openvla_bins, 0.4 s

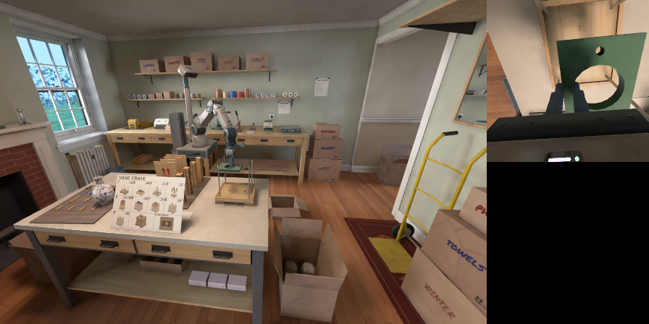R -82 17 1333, 1 93 36, -15 36 -92, 15. Base. Camera 725, -2 -93 -36

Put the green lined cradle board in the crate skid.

130 189 151 128 126 129 0 128 128 128
